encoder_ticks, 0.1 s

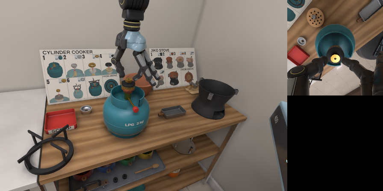R joints -39 40 -53 105 39 56 137, 701 0 282, 0 0 -100, -98 -19 0, 36, tips 0 -31 176, 30 117 164, 0 28 178, -30 116 165. Torso joints 568. Camera 363 493 552, 39 -76 -52, -85 -52 11
1608,2505,1440,3240,2491,2682,3608,36,0,-31,176,30,117,164,0,28,178,-30,116,165,568

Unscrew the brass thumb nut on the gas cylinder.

1612,2514,1447,3245,2501,2672,3610,36,0,-31,176,30,121,160,0,29,178,-30,121,160,568
